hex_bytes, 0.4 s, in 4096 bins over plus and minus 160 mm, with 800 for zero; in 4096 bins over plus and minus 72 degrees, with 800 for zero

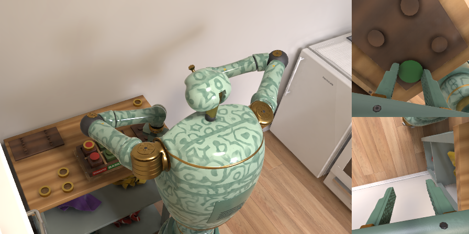R 258 1246 1288, -1 100 0, -86 -1 -52, 53. L 36 1347 1131, 1 100 0, 92 -1 -38, 39. Base. Camera 2238, 7 71 70, 100 -10 0

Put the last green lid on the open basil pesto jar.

80080080080080080085B782798625800800800BC9800800800
